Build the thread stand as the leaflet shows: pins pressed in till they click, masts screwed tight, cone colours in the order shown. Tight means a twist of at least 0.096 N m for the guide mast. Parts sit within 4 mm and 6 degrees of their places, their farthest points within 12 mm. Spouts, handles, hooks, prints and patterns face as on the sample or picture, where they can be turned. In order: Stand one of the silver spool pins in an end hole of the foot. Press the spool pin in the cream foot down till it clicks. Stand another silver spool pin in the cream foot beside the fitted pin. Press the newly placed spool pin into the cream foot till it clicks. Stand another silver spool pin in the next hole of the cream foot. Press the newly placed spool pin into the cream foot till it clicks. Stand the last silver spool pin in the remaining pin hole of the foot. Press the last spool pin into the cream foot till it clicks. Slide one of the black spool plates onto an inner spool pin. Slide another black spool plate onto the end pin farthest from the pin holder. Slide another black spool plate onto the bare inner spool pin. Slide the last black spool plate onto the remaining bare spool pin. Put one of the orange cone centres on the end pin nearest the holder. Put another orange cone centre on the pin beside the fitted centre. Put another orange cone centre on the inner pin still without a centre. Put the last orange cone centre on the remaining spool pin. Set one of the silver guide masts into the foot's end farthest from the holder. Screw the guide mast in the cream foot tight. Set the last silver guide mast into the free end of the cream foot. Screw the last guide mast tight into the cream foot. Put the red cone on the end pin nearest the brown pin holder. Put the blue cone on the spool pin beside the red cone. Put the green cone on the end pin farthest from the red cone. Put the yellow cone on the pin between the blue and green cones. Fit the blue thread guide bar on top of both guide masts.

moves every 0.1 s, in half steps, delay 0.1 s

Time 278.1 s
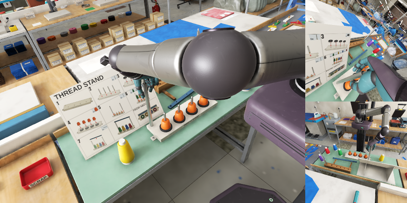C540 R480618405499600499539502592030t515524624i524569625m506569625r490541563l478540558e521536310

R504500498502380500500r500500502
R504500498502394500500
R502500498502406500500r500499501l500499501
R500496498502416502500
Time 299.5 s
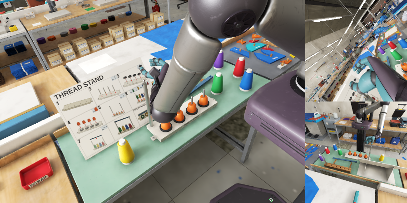C540 R486592412435506575574487566033t515523625i523570625m506570625r490540565l478540559e523519321

R552494577506470466500l501499501
R552492577506470466500
R552492575504470466500
R552492575504470466500e482516543
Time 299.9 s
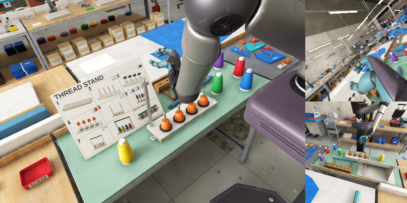C540 R494592425424518563557471577033t515523625i523570625m506570625r490540566l479539560e522520324

R550492575504468466500
R550492575506468466500
R548492575506468466500
R548492575506468466500
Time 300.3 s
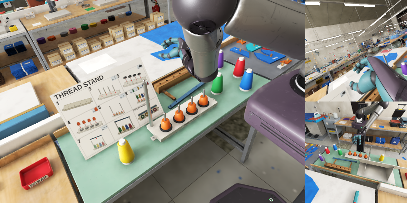C540 R502591438419533549535459585033t515523625i523570625m506570625r490540566l479539560e518522334

R548492575504468466500e489518596
R548492575504470466500
R548492575504470466500
R546492575506468466500
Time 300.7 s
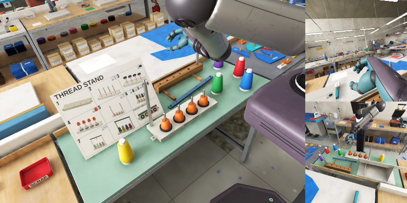C540 R510590451420548535509452587033t515523625i523570625m506570625r490540566l479539560e516525351

R548492575506468466500e506528601
R548492575506468466500e511532597
R548492575506468466500e515536595
R546492575506470466500
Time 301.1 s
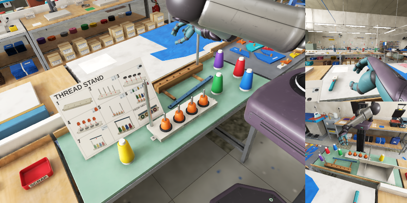C540 R518590464426563522483450585033t515523625i523570625m506570625r490540566l479539560e517529368

R546492575506470466500
R546492573506470466500
R546490575506470466500e535532586
R546492575504470466500e539534584
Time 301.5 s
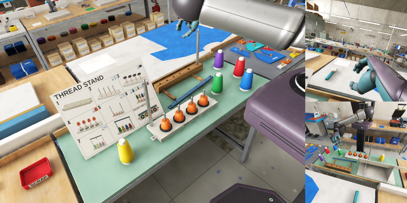C540 R526589477437577511457454578033t515523625i523570625m506570625r490540566l479539560e521534385

R544492575504470466500e543534583
R544492573506468466500e550530581
R544492573506468466500e556528579
R544492573506470466500e562526578
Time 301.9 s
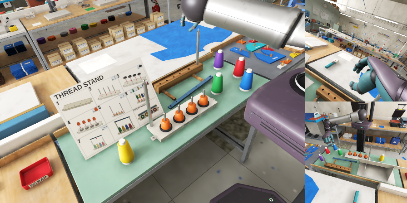C540 R533589490453588503434463566033t515523625i523570625m506570625r490540566l479539560e529540399

R544492573506470468500
R544492573506470468500
R542494572506470468500
R542494572506470466500
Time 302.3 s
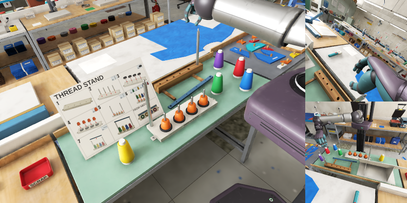C540 R541588503472596498417477551033t515523625i523570625m506570625r490540566l479539560e540544412

R542494570508470466500
R540500568508470468500
R535526558506474472500
R527552546503478478500
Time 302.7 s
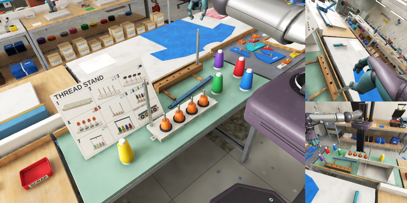C540 R549588516492600498406493534033t515523625i523570625m506570625r490540566l479539560e557546424

R517560525503486486500
R505550510
R500528500
hold
